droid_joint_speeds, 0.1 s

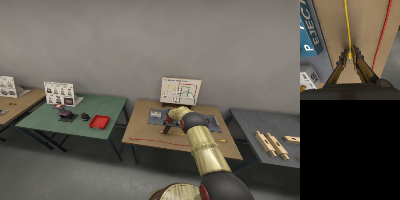R joints -4 16 67 57 10 40 -88, 626 71 28, 1 11 -99, -99 10 0, 16. Torso joints 302. Base. Camera 63 196 961, 74 4 -67, 5 -100 0

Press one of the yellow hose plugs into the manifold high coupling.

[-0.17, -0.07, -0.22, 0.03, -0.62, 0.39, 0.28, 1.00, 0.000, 0.000, 0.000, 0.00]
